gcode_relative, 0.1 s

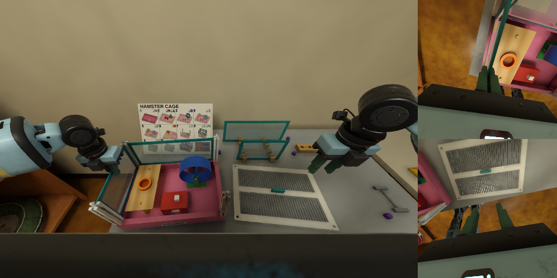R 334 -330 1083, 1 0 -100, 0 -100 0, 40. L 389 354 975, 0 0 -100, 8 -100 0, 4. Base. Head 0 45. Camera 106 0 1436, 71 0 -71, 0 -100 0

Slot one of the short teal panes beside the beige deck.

T1 G91 G1 X1.7 Y-0.2 Z-0.5 A0.0 B0.0 C0.5 S39.6
T2 G91 G1 X0.0 Y0.0 Z0.0 A0.0 B0.0 C0.0 S0.0
